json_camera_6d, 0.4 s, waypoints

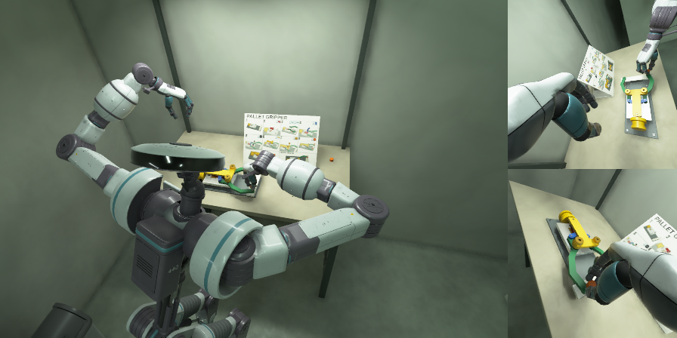R -10 78 1375, 5 74 67, -41 -59 69, 11, tips 21 42 153, 34 73 154, 8 74 154. L -360 -272 1368, 6 74 67, -95 25 -20, 36, tips 22 -29 153, 34 -86 155, 9 -87 155. Base. Camera 1075, -6 -74 -67
{"right": {"position": [-0.010, 0.078, 1.375], "rotation": [-0.909, 0.313, -0.276, -0.414, -0.591, 0.692], "gripper": 0.011, "thumb": [0.021, 0.042, 0.153], "index": [0.034, 0.073, 0.154], "middle": [0.008, 0.074, 0.154]}, "left": {"position": [-0.360, -0.272, 1.368], "rotation": [0.312, 0.625, -0.715, -0.948, 0.250, -0.195], "gripper": 0.036, "thumb": [0.022, -0.029, 0.153], "index": [0.034, -0.086, 0.155], "middle": [0.009, -0.087, 0.155]}, "base": [0.000, 0.000, 0.000]}

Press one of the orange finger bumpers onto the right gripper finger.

{"right": {"position": [-0.009, 0.086, 1.382], "rotation": [-0.909, 0.313, -0.276, -0.414, -0.591, 0.692], "gripper": 0.000, "thumb": [0.023, 0.064, 0.146], "index": [0.032, 0.061, 0.150], "middle": [0.008, 0.065, 0.150]}, "left": {"position": [-0.360, -0.272, 1.368], "rotation": [0.312, 0.625, -0.715, -0.948, 0.250, -0.195], "gripper": 0.036, "thumb": [0.022, -0.029, 0.153], "index": [0.034, -0.086, 0.155], "middle": [0.009, -0.087, 0.154]}, "base": [0.000, 0.000, 0.000]}
